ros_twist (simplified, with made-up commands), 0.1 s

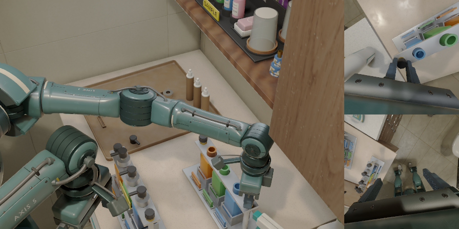R 417 -9 353, 0 0 -100, 0 -100 0, 110. L 639 323 143, 0 0 -100, -12 99 0, 23. Base. Camera 750 -380 1063, -30 67 -67, 92 39 -2

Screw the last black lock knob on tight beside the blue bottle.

right_twist: {linear: {x: 0.000, y: 0.000, z: 0.000}, angular: {x: 0.00, y: 0.00, z: 0.00}}
right_gripper: {position: 0.110}
left_twist: {linear: {x: 0.000, y: 0.000, z: 0.000}, angular: {x: 0.03, y: 0.01, z: 0.01}}
left_gripper: {position: 0.033}
cmd_vel: {linear: {x: 0.000, y: 0.000}, angular: {z: 0.00}}
